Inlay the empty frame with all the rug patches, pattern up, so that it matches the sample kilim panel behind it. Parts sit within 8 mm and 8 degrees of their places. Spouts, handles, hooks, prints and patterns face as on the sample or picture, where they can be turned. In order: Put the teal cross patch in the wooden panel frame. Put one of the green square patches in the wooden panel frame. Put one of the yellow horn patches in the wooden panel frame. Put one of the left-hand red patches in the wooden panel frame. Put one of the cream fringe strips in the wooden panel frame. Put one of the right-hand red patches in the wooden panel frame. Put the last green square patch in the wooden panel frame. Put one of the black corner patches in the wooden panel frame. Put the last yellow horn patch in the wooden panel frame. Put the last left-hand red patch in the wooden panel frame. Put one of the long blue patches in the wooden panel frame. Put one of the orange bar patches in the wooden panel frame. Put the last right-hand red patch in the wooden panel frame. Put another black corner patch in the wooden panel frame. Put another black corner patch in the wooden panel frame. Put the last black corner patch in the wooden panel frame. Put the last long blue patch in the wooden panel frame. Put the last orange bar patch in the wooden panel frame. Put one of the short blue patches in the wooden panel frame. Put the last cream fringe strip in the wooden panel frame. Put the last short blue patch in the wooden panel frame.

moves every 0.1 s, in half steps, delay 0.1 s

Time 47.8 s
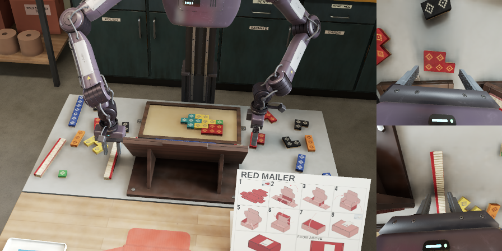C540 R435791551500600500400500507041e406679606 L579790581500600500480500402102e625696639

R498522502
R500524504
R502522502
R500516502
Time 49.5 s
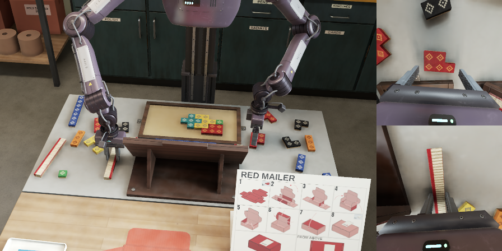C540 R435797552500600500400500507029e407682605 L579790581500600500480500402102e625696639

R502440500
R500420504
R501410508
R501414516
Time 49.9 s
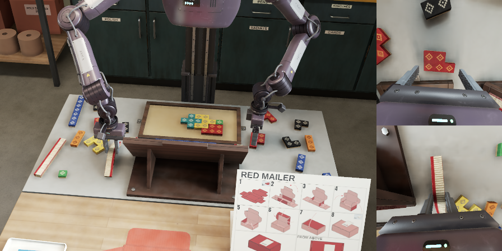C540 R435783552500600499400500508029e401674608 L579790581500600500480500402102e625696640

R505430538
R509452563
R515472585
R518484595
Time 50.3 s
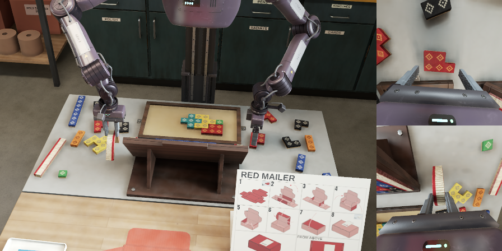C540 R437769562500600499400500507029e395667617 L579790581500600500480500402102e625696640

R524492598
R530498596
R537500591
R547500587
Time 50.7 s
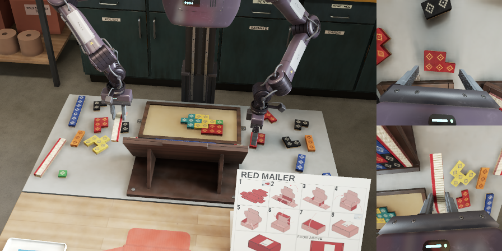C540 R442768583500600499400500507029e391662626 L579790581500600500480500402102e625696639

R557500582
R564500575500502500500e506516496
R572500569
R571498559
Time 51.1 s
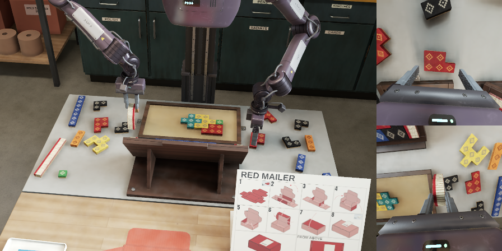C540 R455768600500600499400500508029e393666626 L579790581500600500480500402102e625697639

R562498551
R547500538
R528504522
R513508511
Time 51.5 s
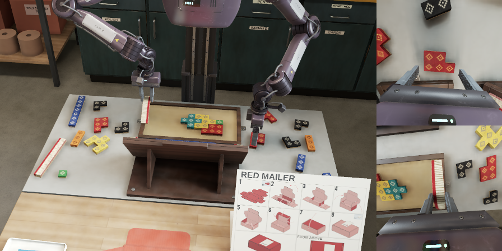C540 R468768610500600499400500508029e396674624 L579790581500600500480500402102e625697639

R504510506
R500508502
R498506500
R500504500
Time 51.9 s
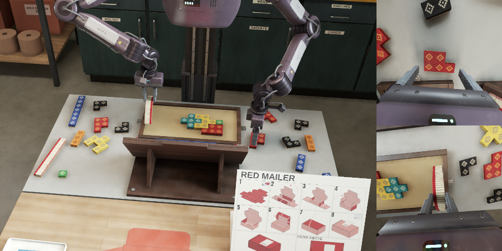C540 R468770610500600500400500508029e396674624 L579790581500600500480500402102e625697639

hold
R500500502
hold
hold
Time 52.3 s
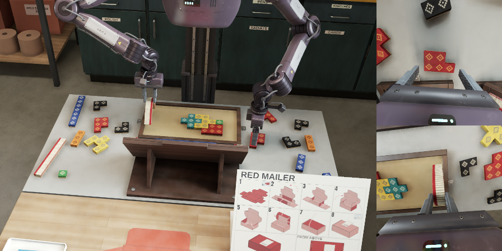C540 R468770610500600500400500508029e396675624 L579790581500600500480500402102e625697639

hold
hold
hold
R498500502
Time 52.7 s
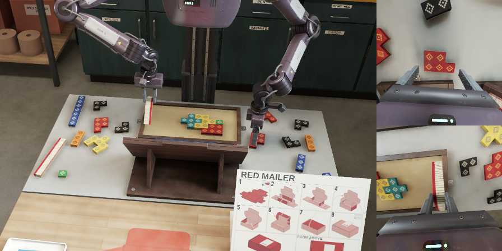C540 R468770610500600500400500508029e396675624 L579790581500600500480500402102e625697639

hold
hold
hold
R500508504 L500504502
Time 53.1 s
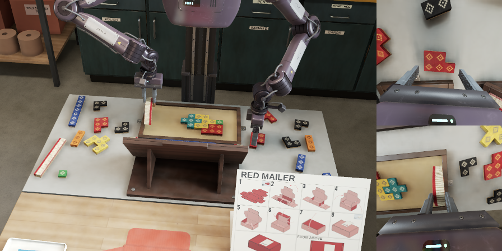C540 R468770610500600500400500508029e396674624 L579790581500600500480500402102e625697639

R500520504 L500508502e493504509
R500534504
R500550502
R498566500 L498504500e494504504
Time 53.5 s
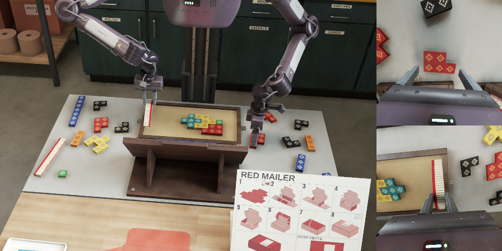C540 R468776611500600500400500508029e398677625 L579792581500600500480500402102e624697640

R500574502 L498510500498498502500e489508511
R500564502 L500518500e483510513
R500544502500500500500 L500524502500500500500e479512514
R498524502 L500522502e483510509
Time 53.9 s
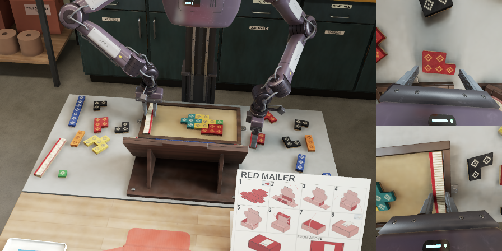C540 R468791610500600500400500508029e401682624 L579795581500600500481500402102e620699643

R496512502 L500518502e487508507
R496504502 L500510502e489506509
R498500502500500500512 L500504502500500500484e491506509
R500500502 Le494504504
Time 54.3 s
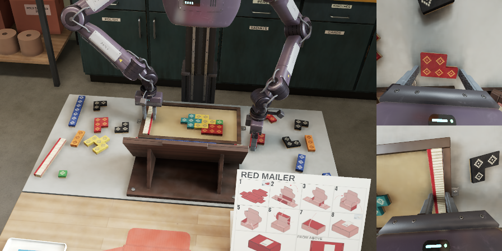C540 R467794611500600500400500508029e401682624 L578798581500600500481500402102e618701645

hold
hold
hold
hold
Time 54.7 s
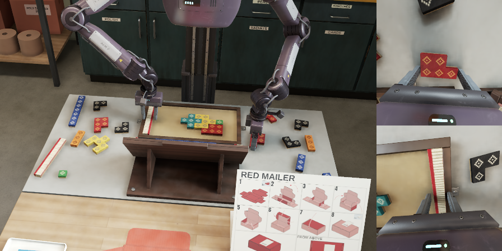C540 R468794611500600500400500508041e401682624 L578798581500600500481500402089e618701645

R498498502 L500496502500500500495
R498488502 L500488502e495502508
R500476500 L498476502e487504519
R496468496 L496466504500502500500e480504526
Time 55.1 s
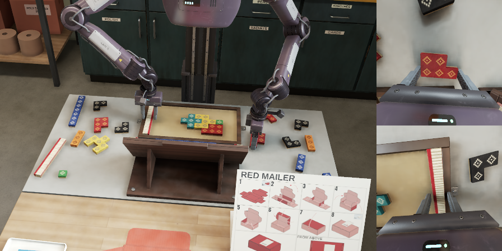C540 R467792611500600500400500508041e400681624 L578796581500600500481500402089e616701647

R489464491 L493462509500508500500e474506532
R469474468 L482464522500520500500e480502530
R448488446500498500500 L470470530500532498500e501492518
R432496431500496500500 L459474539500540498500e522484504
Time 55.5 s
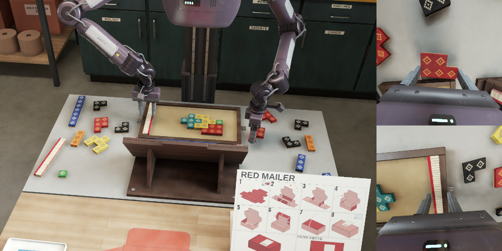C540 R462786605500600500400500508041e397676624 L575789584500600500470500405089e613701653

R423500420500496500500 L454478546500546500500
R419500416500496500500 L452484548500550502500
R419498416500496500500 L450488548500552502500
R419498416500496500500 L452494548500550500500
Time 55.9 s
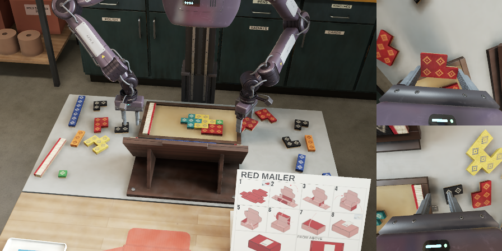C540 R445786587500600500400500505041e395670622 L565784594500600500438500422089e621696650

R421498416500496500500 L452498548500550500500
R421498416500496500500e506496469 L452500548500550502500
R419500416 L452500550500550502500
R419498416498496502500 L454500550500550500500
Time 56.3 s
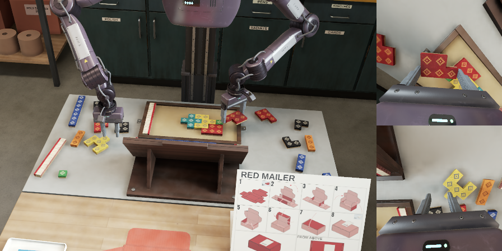C540 R427786568500600500400500502041e396669616 L554784604500600500413500451089e626695641

R421498418 L452500550500550500500
R421498416500496500500 L452500550500548502500
R421500418500496500500 L456500548500546502500
R426502424500496502500 L465506539500538500500
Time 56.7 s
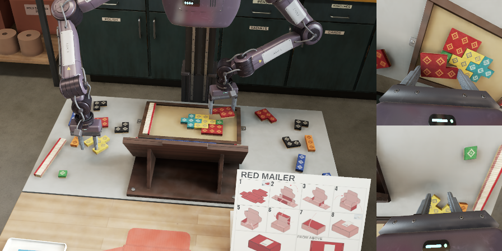C540 R409786549501600500400501499041e401672606 L543784614500600500401500487089e625698630

R432508433e548510426 L474510530500528500500
R443510444500498502500e558508423 L484512521502518502500
R454508456498498502500e563510429 L495512512500510500500
R465510469e573518434 L499512508500504500500
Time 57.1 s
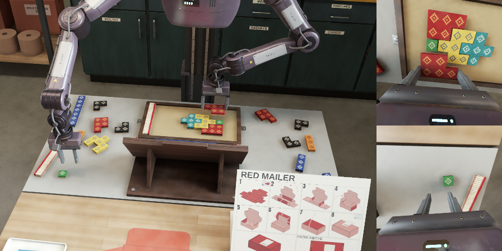C540 R395788535501600501400501497041e413675591 L538786619500600500400500506089e622700624

R476508480e572522446 L500512504
R489504489e559520463 L500510504
R496500496
L502502504
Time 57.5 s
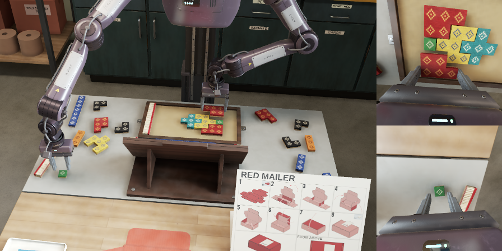C540 R391790530500600500400500496041e425678582 L537788620500600500400500508089e621701624

R500500506 L502502504
hold
hold
hold
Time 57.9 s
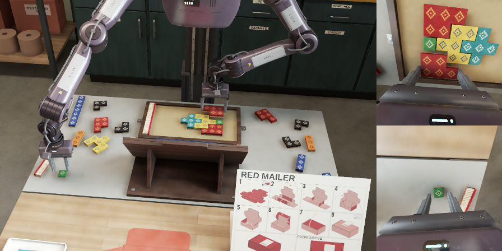C540 R390791530500600500400500497041e426679582 L537789620500600500400500507089e621701623

hold
R504500506 L502506502e497502490
R504504506 L502514502e495502486
R504506506 L500516500e495502492
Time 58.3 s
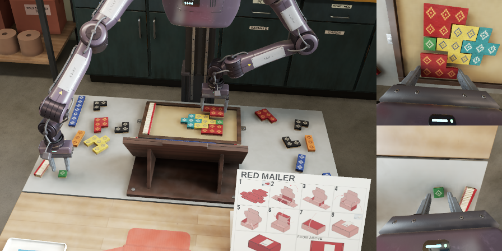C540 R390792530500600500400500497041e427680582 L538790620500600500400500507089e620701621

R504508504 L500514502e496502496
R502514504 L502516502e496504496
R504520504 L502516502e496504498
R504518506 L500512502e496504500
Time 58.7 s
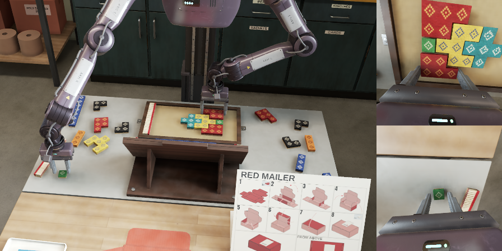C540 R390796530500600500400500497041e431683582 L537794620500600500400500507089e619702620

R504514506 L498506500e496504500
Le496502502
R502500504500500500484e494496500 L500500500500502500513
R502498504e492494501
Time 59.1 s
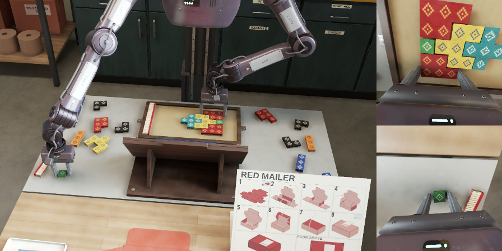C540 R391798530500600500400500497041e431684583 L537795620500600500400500508089e618703620

Re498500500 L502500502
hold
hold
hold
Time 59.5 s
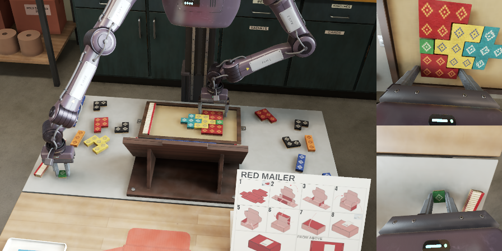C540 R391798530500600500400500497029e430684583 L537795620500600500400500508102e618703620

R502494504 L502498502
R500486504498500500494 L502488502
R502474504e460460497 L502478502
R507462507e438444503 L506468502
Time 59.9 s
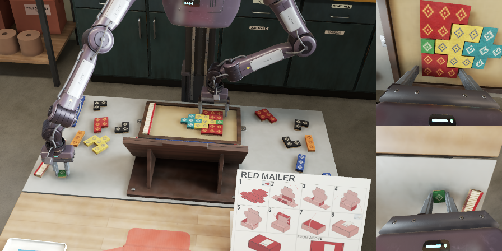C540 R391796530500600499400500497029e425680583 L537792619500600500400500508102e619702621

R515458515502500500500 L514464501498500500470
R535462531 L532472499
R554468544500502500500 L552482498500502500500
R571472557 L572490496
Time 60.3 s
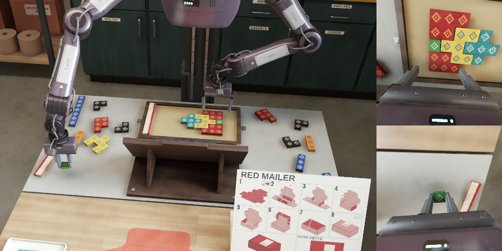C540 R396788536499600500400499498029e409667590 L543786619500600500400500509102e626697622

R586476569500502498500 L586496495500504500500
R592480577500502498500 L592500493
R593484579502502498500 L594500493500504500500
R593492579502502498500 L594500493500504500500
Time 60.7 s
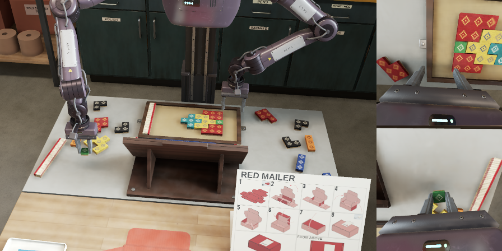C540 R415784552499600500400499499029e399661602 L563786617500600500401500512072e638682622

R590498577500504500500 L592500493500504502500
R588500577500504500500 L594500493500504500500
R590500577 L594500493
R588500577500502498500 L594500495500502500500
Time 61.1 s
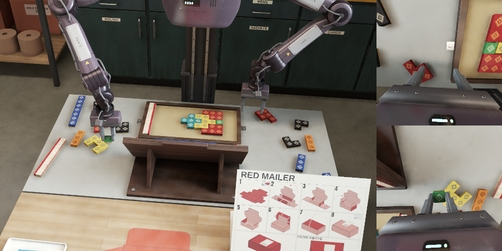C540 R435783568499600500400499502029e397662607 L584786615500600500401500514072e646666621

R588498577500504500500 L594500495500504500500
R586498577e511520491 L592500493500504500500
R586500577502502498500e517524485 L592500493500504500500
R588500575500502498500e521532482 L592500493498504500500
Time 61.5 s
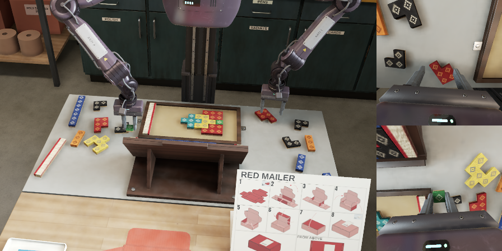C540 R455783585500600500400500504029e399667606 L605786613500600500401499517072e649653621

R588500577500502500500e526540480 L592500493500504500500
R584500578500504500500e533546481 L590504493500504500500
R582500576e539550481 L590508493
R573504564500502500500e541550483 L578512496500502498500
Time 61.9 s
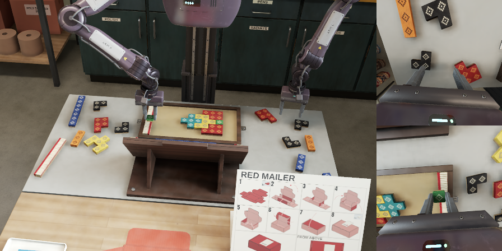C540 R474783602500600500400500506029e406677602 L625787611499600500402499520072e650646620

R556510550500502500500e539544489 L560514497500502498500
R535514533e528530494 L536512497500502500500
R515516517 L516510501
R502514506 L502506500
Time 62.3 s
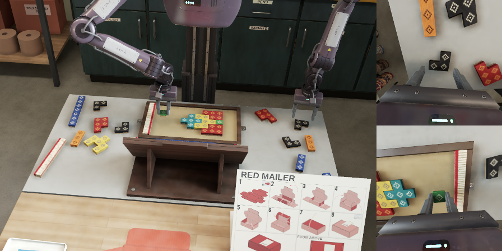C540 R483786610499600500400499507029e412684600 L635790610499600500402499521072e650646620

R498512502 L498504502
R498508502
R500504504
hold
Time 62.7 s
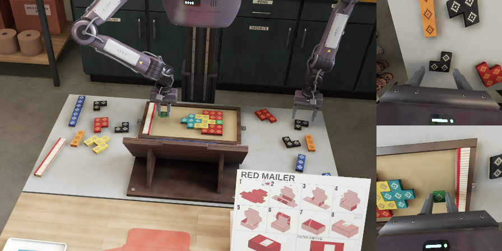C540 R483788610499600500400499507029e413685600 L635791610500600500402500521072e650647620

R498500502
hold
hold
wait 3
R496500502 L496498502
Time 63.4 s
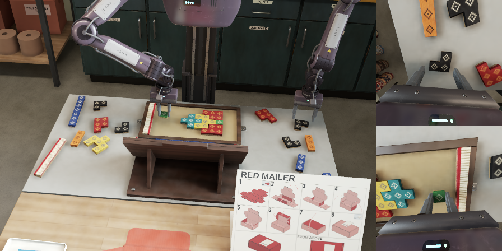C540 R483788610499600500400499507029e413685601 L635791610500600500402500521072e650647620

hold
hold
R496506500500502498500 L498502500
R496514498 L498506500
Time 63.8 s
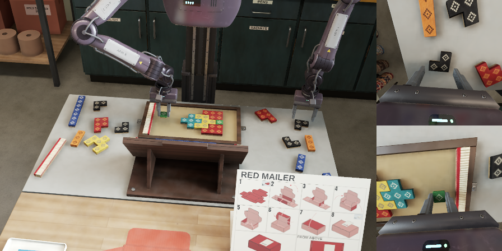C540 R483789610500600500400500508029e412685601 L634791610500600500402500521072e650648620

R496518500 L496508500500502500500
R498516500 L496510502
R500516502 L496516502
R498516502 L498522502
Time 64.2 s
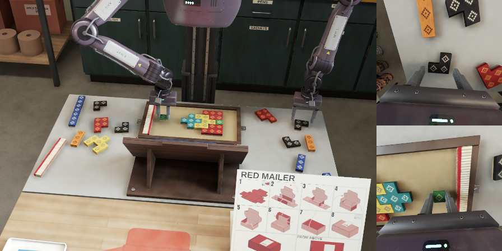C540 R483793609500600500400500508029e413686601 L634794610500600500402500522072e650650621

R498512502 L498522502
R498508500 L498516502
L498508502
R498500502500500500512 L500502502498502498485
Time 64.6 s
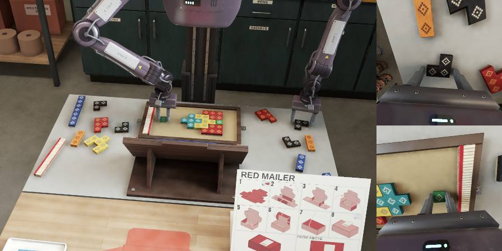C540 R483795609500600500400500508029e414686601 L634798610500600500402499522072e649654621

hold
L496498502500500500500
hold
hold
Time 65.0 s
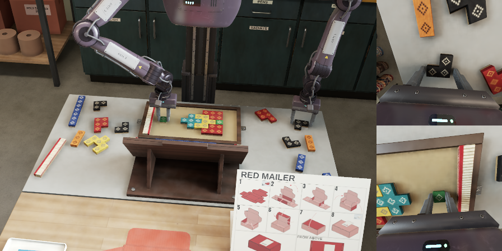C540 R483795609500600500400500508036e414686601 L634798610500600500403500523061e649654621

hold
L500500502500500500496
hold
L498498502
R500488502 L498488502
R498476502e494490496 L498476502
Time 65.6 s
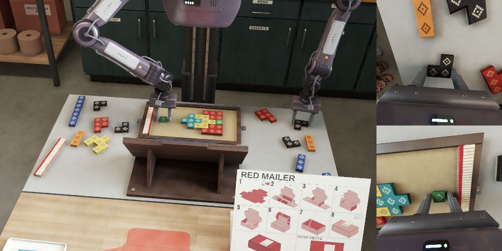C540 R483794609500600500400500508041e414686601 L634797610500600500403500523059e649654621

R492468499500502500500e488484497 L494466502500502500500
R486464495500504500540e480482502 L480460504500508500500
R469472484500510500540e471474510 L454462508500522500500
R450482474500516500540e461464519 L427468512500536500500
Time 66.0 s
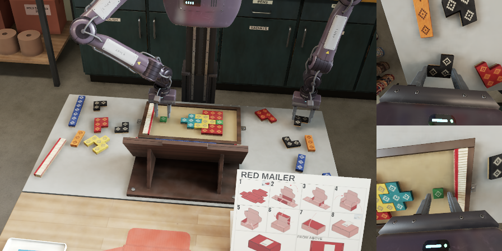C540 R481787608500600500401500510041e409682602 L631790610500600500404500527059e650647620

R433492467500520500540e458458525 L403474516500548500500
R425498462500522500540e458456527 L389478519500554500500
R420500458500524500535e462456529 L385482519498556500500
R420500458500524500500e468460529 L385484517498556500500
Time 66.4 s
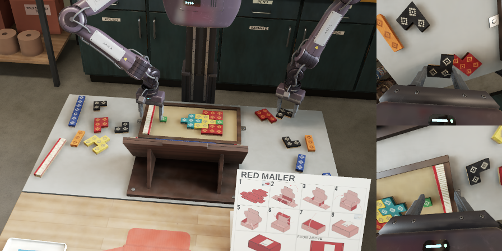C540 R466786600500600500404500526088e400672608 L609785614500600500421500561059e650651621

R420500458500524500500e472464528 L385490519500556500500
R422500458498524500500e478468526 L387498519500556500500
R422500458498524500500 L387500517500558500500e475582492
R423500460500524500500 L387500517500558500500
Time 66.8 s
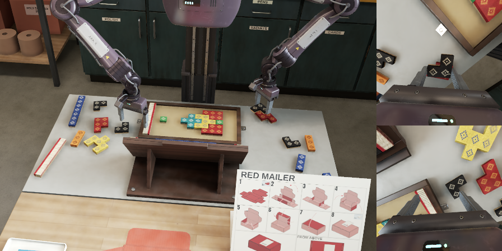C540 R448786590500600500410500544102e395665614 L584783618500600500454500589059e646666621

R423498460500524500500 L387500517500556500500
R422500458500524500500 L393500519500554500500
R422506458500524500500 L411506515500544500500
R427510462500522500500 L433512511500534502500
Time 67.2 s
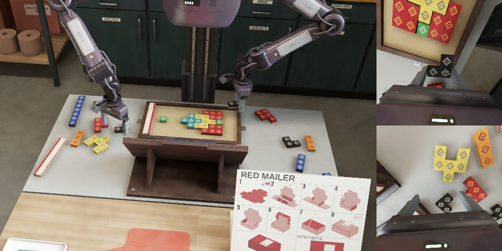C540 R431786581501600500420500560102e393661617 L559783621500600500495500600059e636685619

R439512469500518500500 L461516509500520502500
R456512477500514500500 L484516505500508500500
R477510486498510502500 L498514502
R492508495 L502510502
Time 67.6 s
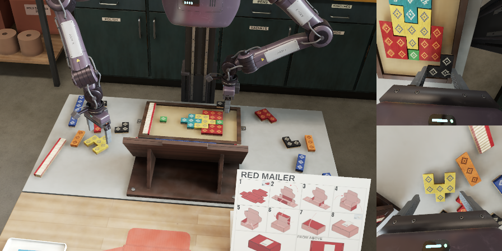C540 R418789574501600500429501570102e393662616 L552787622500600500508500600059e631691617

R500506500500500500500 L502506504
R500504502 L502504504
hold
hold
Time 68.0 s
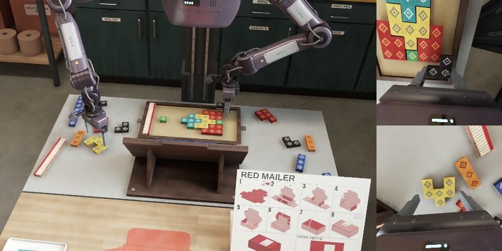C540 R417791574501600500429500570102e394663616 L552788622500600500508500600059e631691617

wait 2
R502498502
R504496502 L504500502
hold
R504498502
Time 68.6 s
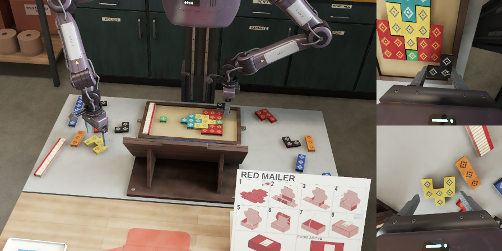C540 R418790574501600500429500570102e394663616 L552788622500600500508500600059e631691617

L502500502
hold
L502502504
R500502502 L504506504
